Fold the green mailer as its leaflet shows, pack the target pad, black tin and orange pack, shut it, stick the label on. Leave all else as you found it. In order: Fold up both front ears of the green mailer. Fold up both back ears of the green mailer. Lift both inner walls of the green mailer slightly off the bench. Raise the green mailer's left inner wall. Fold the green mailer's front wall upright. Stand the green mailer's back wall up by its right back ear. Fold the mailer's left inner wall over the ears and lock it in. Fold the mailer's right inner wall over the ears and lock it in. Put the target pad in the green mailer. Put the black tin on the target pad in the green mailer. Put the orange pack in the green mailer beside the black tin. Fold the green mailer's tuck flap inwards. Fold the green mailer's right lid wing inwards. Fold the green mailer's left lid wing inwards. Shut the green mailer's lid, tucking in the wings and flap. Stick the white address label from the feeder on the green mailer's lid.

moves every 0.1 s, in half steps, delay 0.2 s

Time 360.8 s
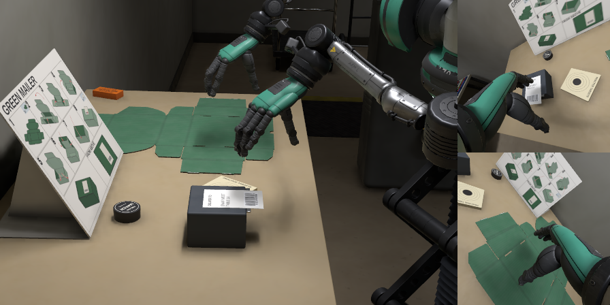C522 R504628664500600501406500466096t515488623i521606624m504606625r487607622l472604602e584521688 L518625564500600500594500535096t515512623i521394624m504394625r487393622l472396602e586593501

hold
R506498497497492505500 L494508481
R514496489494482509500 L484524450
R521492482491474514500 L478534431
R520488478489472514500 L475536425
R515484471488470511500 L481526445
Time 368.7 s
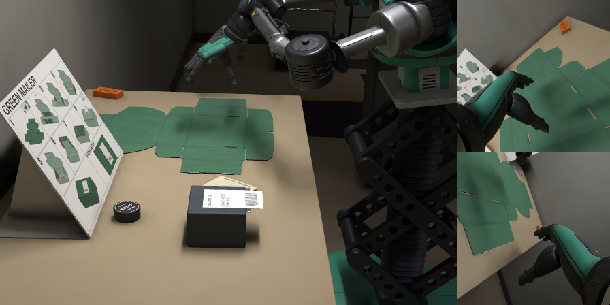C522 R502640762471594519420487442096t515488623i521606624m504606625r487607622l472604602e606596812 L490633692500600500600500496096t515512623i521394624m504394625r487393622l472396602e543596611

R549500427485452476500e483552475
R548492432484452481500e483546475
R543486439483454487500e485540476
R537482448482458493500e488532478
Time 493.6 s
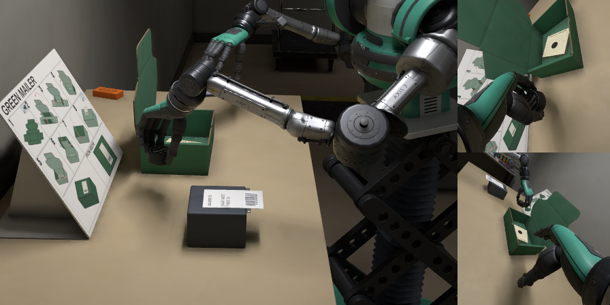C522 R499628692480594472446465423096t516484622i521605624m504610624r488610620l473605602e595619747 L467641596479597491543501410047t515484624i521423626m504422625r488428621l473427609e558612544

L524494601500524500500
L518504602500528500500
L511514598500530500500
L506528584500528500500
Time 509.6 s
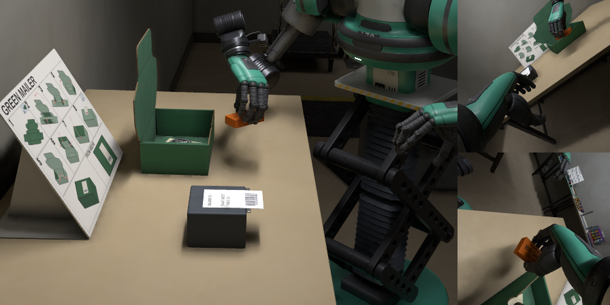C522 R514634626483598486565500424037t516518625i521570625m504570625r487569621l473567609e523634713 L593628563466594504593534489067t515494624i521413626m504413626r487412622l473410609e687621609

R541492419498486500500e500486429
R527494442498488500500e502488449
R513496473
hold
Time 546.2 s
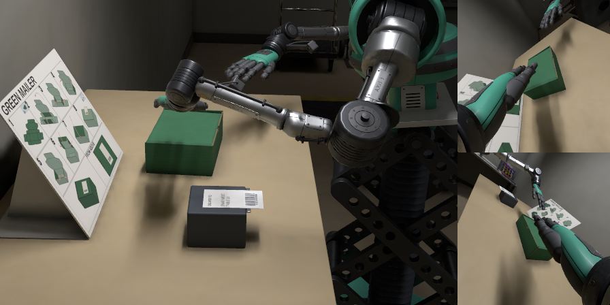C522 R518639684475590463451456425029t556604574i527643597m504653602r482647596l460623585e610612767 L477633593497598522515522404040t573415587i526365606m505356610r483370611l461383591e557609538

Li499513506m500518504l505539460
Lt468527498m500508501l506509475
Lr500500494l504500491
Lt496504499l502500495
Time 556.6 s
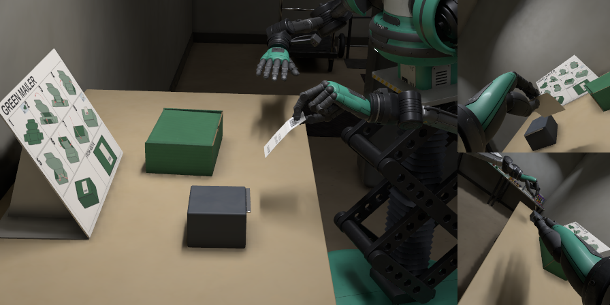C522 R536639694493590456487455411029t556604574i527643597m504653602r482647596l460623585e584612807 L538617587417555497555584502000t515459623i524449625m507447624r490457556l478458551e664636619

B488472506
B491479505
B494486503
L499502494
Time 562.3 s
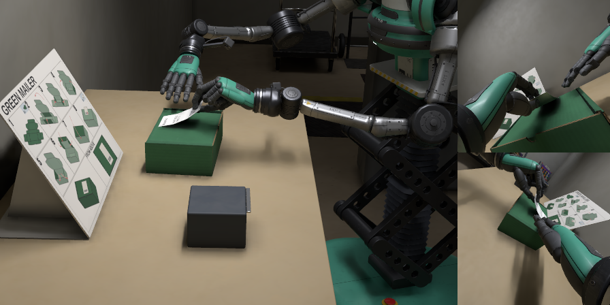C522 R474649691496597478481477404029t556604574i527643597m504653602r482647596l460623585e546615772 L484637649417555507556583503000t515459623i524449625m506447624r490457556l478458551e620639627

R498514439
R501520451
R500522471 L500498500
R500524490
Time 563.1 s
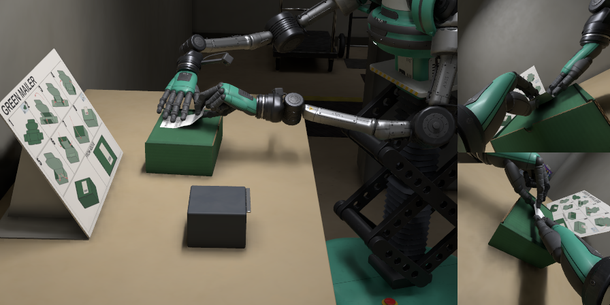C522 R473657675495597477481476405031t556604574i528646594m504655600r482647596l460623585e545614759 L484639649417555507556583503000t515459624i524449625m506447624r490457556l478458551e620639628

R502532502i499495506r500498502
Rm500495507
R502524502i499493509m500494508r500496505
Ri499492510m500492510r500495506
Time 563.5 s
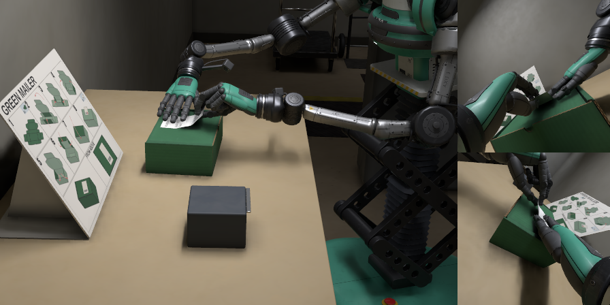C522 R473659675494596473482472406035t556604574i527649590m505659595r482649592l460623585e546616759 L485639649417555507556583503000t515460624i524449625m506447624r490457556l478458551e620639628

Ri499491511m500491510r500494506 Lt502492497i499504499m500504498
Ri499490512m500491511r501494507 L498494500t501497499i500501499m500501499
Ri499490512m500490511r501493508 L496490501t500501500i500499500m500499500
Ri499491510m500491510r501492509 L494488499t500501500i500498500m500498500
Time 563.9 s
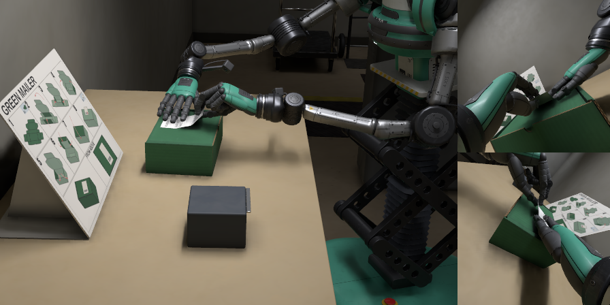C522 R473659674493596472482471406034t556604574i527648591m504657597r482648593l460623585e546616759 L485639649417555507556583503000t515460624i524449625m506447624r490457556l478458551e620639628

Ri499490511m500490511 L494490499t500501499i500497500m500497500
Ri499490511m500490511r501494507 L496492499t500500499i500497500m500497500
Rm500490511 L498492498t501502499i500493500m500494500r500501501l500501501
Ri499490511m500489511r501494507 L496490499t501508499i500487500m500489501r500503503e495490483
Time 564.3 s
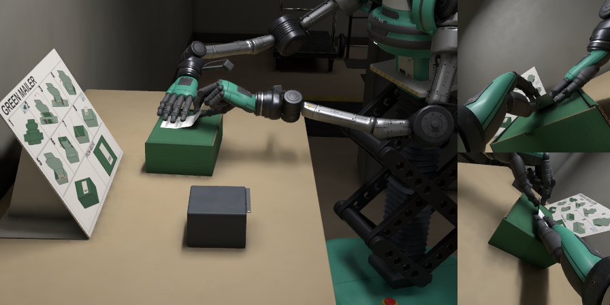C522 R473659674493596472482471406032t556604574i527646593m504656599r482646595l460623585e546616758 L484637649417555507555583503005t514466625i524447625m506445624r490457556l478458551e619638626

Ri499489511m500489512r501493507 L498492498t501514499i500483501m500484501r500502506l501502505e494488481
Ri499489512m500489512r501493508 L504494499497504496500t502519499i500482501m500482501l501501504e497482466
Ri499489512m500488512 L510498498496508493500t502517498i500487500r500500503l501502503e500472449
Rr501493508 L514500497496512491500t503511498r500500502l500500504e501464441
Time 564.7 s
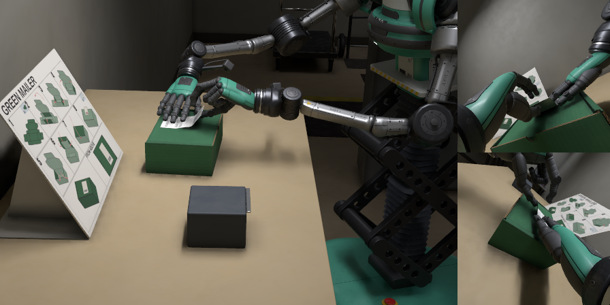C522 R473658674493596471482471406031t556604574i527645595m504655600r482645596l460623585e546616758 L483635649417555508556583503035t514481624i524431626m506430625r490460560l479460554e618636622

Ri498488512m499488512 L516500497496512489500m500498500r500500502l500500504
Ri498489510 L515502495496510489500t499498500r500500502
L511506494496510489500t499493502r500500502
Ri498491509r500494506 L509506496496510489500t499492502r500500502
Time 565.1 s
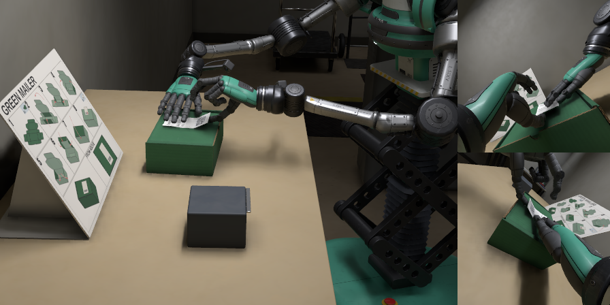C522 R474658674493595471482470406029t556604574i527643598m505654601r483645598l460623585e546616759 L487635649421561512561579495058t516494622i524421625m506421625r490460564l479461559e618628611

Rm499489511 L509506496498510488500
L509504496498512490500
Ri498491508 L509504494496512491500
L509504496496510491500
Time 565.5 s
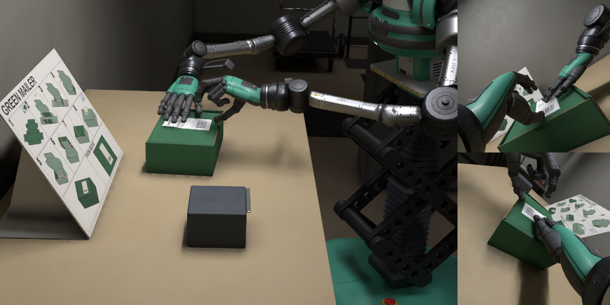C522 R474658674493595471482470406029t556604574i527643598m505654601r482644598l460623585e546616759 L490636648427567516566574489050t515486625i524421625m506421625r490460566l479461560e618619602

Ri499492508m499488512r500495506 L509504496496510489500
L507504496496512489500
L507502496496510491500
Rr500494506 L505504495
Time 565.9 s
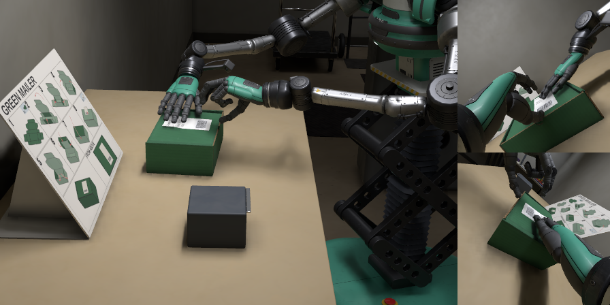C522 R474658674493595471483470406030t556604574i527643598m505654601r482645598l460623585e546616759 L493636647434572519570569481050t515486625i524421625m506421625r490460566l479461560e616609595

Ri498492508m498487513r500493507
Rr500494506
Rr500495505
Ri499493507
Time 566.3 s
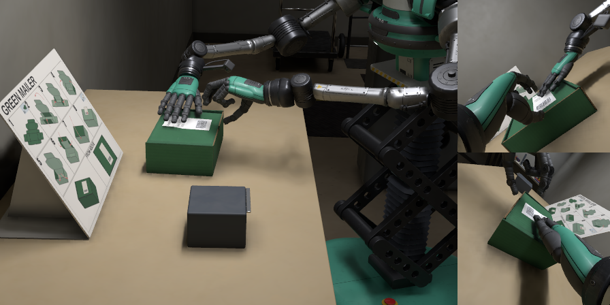C522 R474658674493595471483470406030t556604574i526643598m504654601r482645598l460623585e546616759 L495636647436574520571567478050t515486625i524421625m506421625r490460566l479461560e617607594

hold
L494504499
L492506500
Ri499493507m498486513
Rr501495505
L496502499
Ri499494506
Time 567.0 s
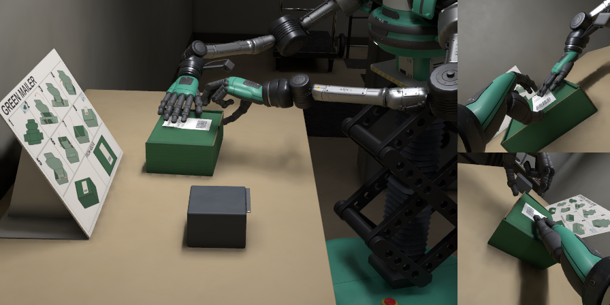C522 R474658674493595471483470406029t556604574i526643598m504654601r482644598l460623585e546616759 L494637647436574520571567478050t515486625i524421625m506421625r490460566l479461560e616607594

L496506499
Rm498486514 L496522499
L498540498
L498550498
Ri499494506 L498550500
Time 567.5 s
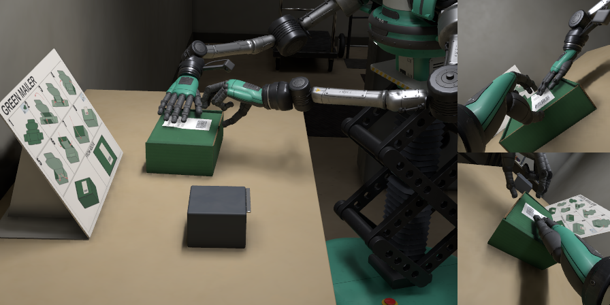C522 R474658674493596471483470406030t556604574i527643597m504654601r482645597l460623585e546616759 L494641647436575520571567477050t515486625i524421625m506421625r490460566l479461560e617610596

L498542498
L498534498
L496530499
Ri499495506 L498530498
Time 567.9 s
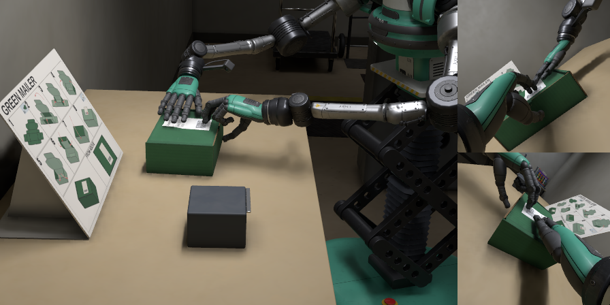C522 R474658674493596471483470406030t556604574i527643597m504654601r482645597l460623585e546616759 L494649647436574520571567477050t515486625i524421625m506420625r490460566l479461560e618616599

R501524506 L496528499501500496500
R505516505i500495505m499485514
R511516504m500486513 L494524501m500506501
R517518505i502496504m502486512r501496505 L496524501499500494500i500504501m500507501
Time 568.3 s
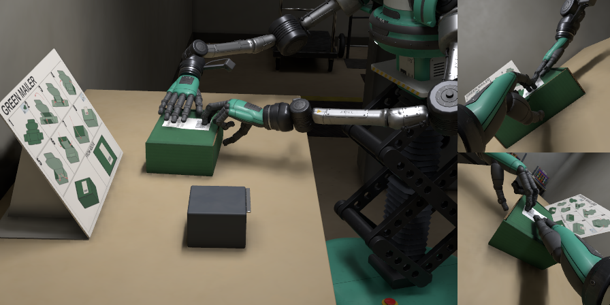C522 R474657674493596473482472406029t556604574i525642599m502653603r482643599l460623585e546616759 L494650647435573521570568478054t515486625i524418625m506416625r490460566l479461560e619618601

R527520503i502497503 Lm500508501
R531520502i502498502r501498503 Li499505500m500509500
R531522500i502499501m504489510r501497503 Lm500510500
R528520499i502500500m505489510r502497503 L494522501i499505500m500511500
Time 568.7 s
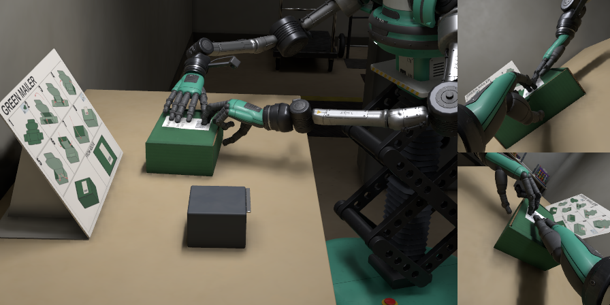C522 R479657674493596474481473406027t556604574i526640600m500651604r482643600l460623585e548619763 L494650647435573521569569478053t515486625i524419626m506416625r490460566l479461560e619619601

R518510500m505490510r502498502 L496510501i500505500m500511500
R508498500i501501499m506490510 L498496500m500511500
R502490500i500502498m507491509 L498484500i500504499
R501484504i499503497m507492508r500501498 L502474498499502496500m500508499
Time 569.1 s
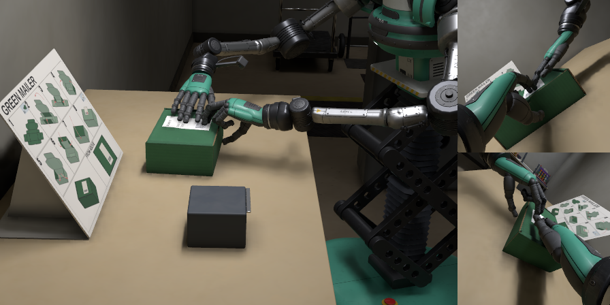C522 R482656674494597475480474405026t556604574i528641600m501650606r483642601l460623585e549620766 L494649647436574521570568478049t515486625i524422626m506421626r490460566l479461560e619617600

R506480521m506492507r499503496 L504468487497506496500i500498500m500502499
R512476540m503494505r499504496 L503470473497512494500m500495500
R513476557m500501499e505496556 L500472457496520493500i500497500m500493500
R513474567m497508493 L499472441496524491500
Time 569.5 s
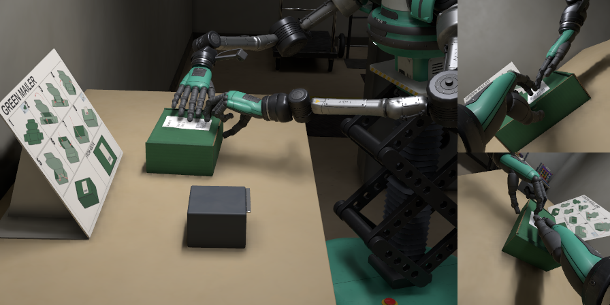C522 R484652678495597477481477405024t556604574i527644597m509641614r483644598l460623585e548619770 L494644644439576523571565473046t515486625i524422625m506426625r490460566l479461560e617607594

R517472576m496509492r499500499 L498470427494528489500i500499500e473394477
R519466584m497508492r499501499 L498466417493532487500e471410489
R520466584m498505494r500500499 L500466416493534485500e467430500
R519472576 L499468423493530487500e463454507
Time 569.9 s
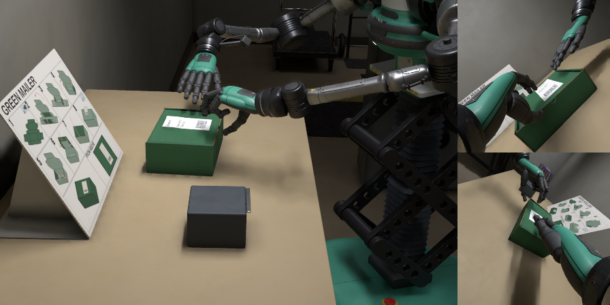C522 R487645695494597477481477405028t556604574i527644597m505650605r482645597l460623585e552618785 L494637630450581531568559457050t515486625i524421625m506421625r490460566l479461560e611585589

R511478555r500499501 L497476445494522491500
R505490526 L499490476497512494500
L501498496
hold
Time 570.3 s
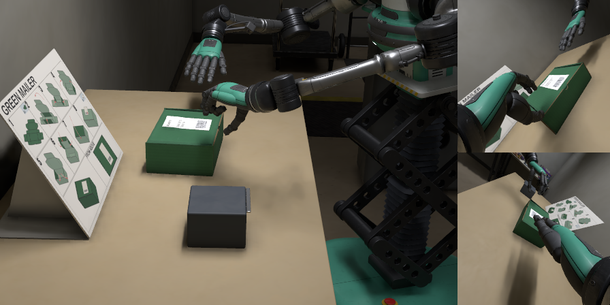C522 R489640706495597477481477405030t556604574i527644597m504653602r482645597l460623585e555616794 L495632618461585535564553444050t515486625i524421625m506421625r490460566l479461560e606579590

L500500500
R490504492
R469512476
R450520455
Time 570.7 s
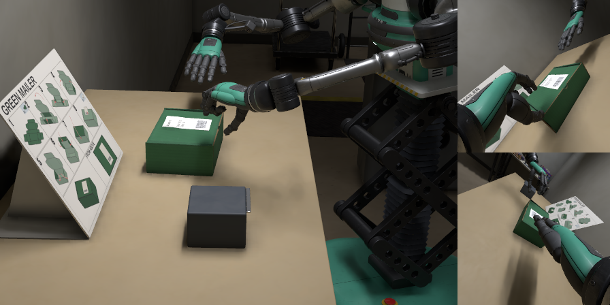C522 R489641705495597477481477405030t556604574i527644597m504653602r482645598l460623585e554616794 L495632618461585535564552443050t515486625i524421625m506421625r490460566l479461560e605579590

R442526434
R443528419
R452526412
R466520409
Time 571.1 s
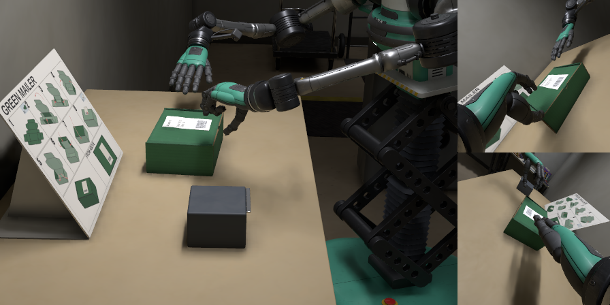C522 R477646692496597478481477404030t556604574i527644597m504653602r482645598l460623585e547615777 L495632618462585535564552443050t515486625i524421625m506421625r490460566l479461560e605579590

R482516408
R492518416
R496526436
R496530460
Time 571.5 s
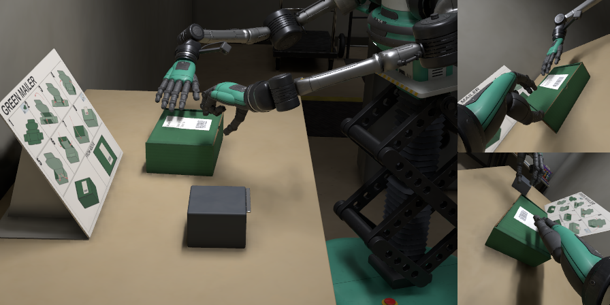C522 R472650673496597478481478404030t556604574i527644597m504653602r482645598l460623585e543611757 L495632618461585535564552443050t515486625i524421625m506421625r490460566l479461560e605579590

R498530482
R499528496
R500530500
Ri500501499
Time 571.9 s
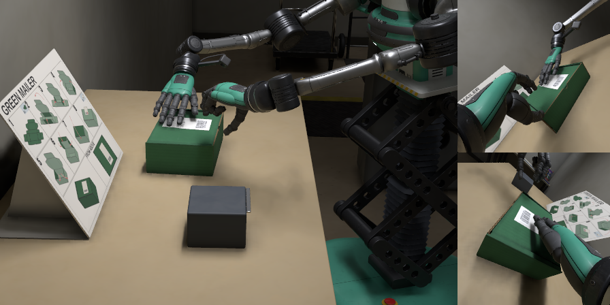C522 R472656668495597477481477404030t556604574i527644597m504655600r482645597l460623585e543610751 L495632618461585535564552443050t515486625i524421625m506421625r490460566l479461560e605579590

R500502502m500498502
R501484504i499500500
R502476508i500499500m501498503
R502474522m500498503
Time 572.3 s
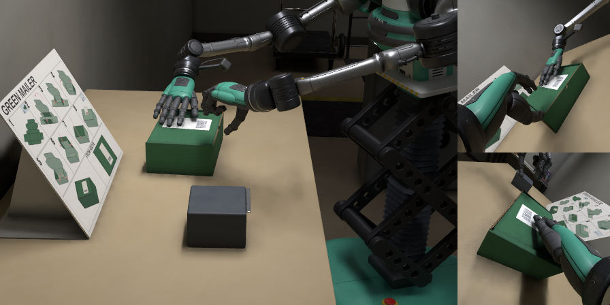C522 R472656668495597477482476405031t556604574i527645595m504655600r482645597l460623585e543611751 L495632618462585536564552443050t515486625i524421625m506421625r490460566l479461560e605579590

R506480540i500499501m500499502
R506492554
R506506554e506512552
R504516542
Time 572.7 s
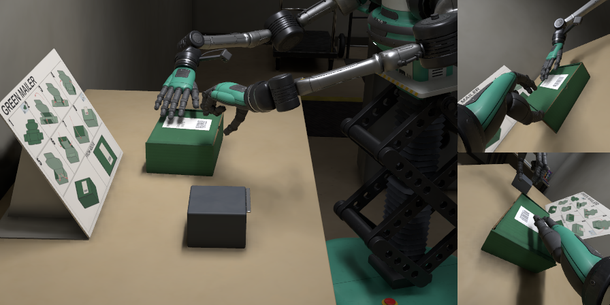C522 R473652676495597478481477404030t556604574i527644596m504653602r482645598l460623585e544613759 L495632618461585536564552443050t515486625i524421625m506421625r490460566l479461560e605579590

R502522520
R501526504
R500530498
R500522500m500499502
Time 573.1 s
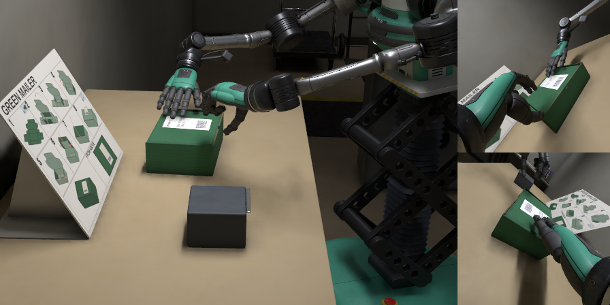C522 R473656681495597477481477405031t556604574i527644597m504655600r482645597l460623585e545615764 L495632618461585535564552443050t515486625i524421625m506421625r490460566l479461560e605579590

R502500502
R503480504i500498502m500497503
R506470509i500498502m500497503
R516464528m500498502
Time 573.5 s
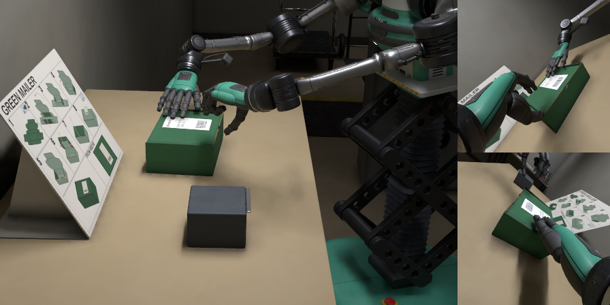C522 R473656681495597477481476405030t556604574i527644596m504655601r482645597l460623585e545615765 L495632618462585536564552443050t515486625i524421625m506421625r490460566l479461560e605579590

R530462557i500501500
R540458578
R544456589
R544456587i500501499m500500499
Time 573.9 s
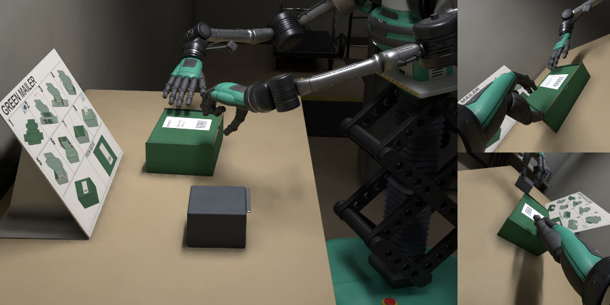C522 R479648692495597478481477405030t556604574i527644597m504653603r482645598l460623585e548617778 L495632618461585536564552443050t515486625i524421625m506421625r490460566l479461560e605579590

R539460576i500501498
R527470556m500501499
R514486528
Ri500501498
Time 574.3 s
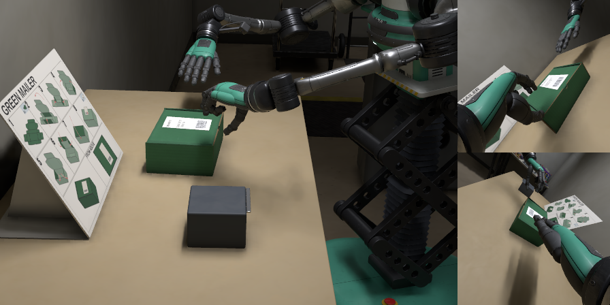C522 R487640708495597477481477405029t556604574i526643598m504653602r482645598l460623585e554616794 L495632618461585536564552443050t515486625i524421625m506421625r490460566l479461560e605579590

Ri500501498
hold
hold
hold
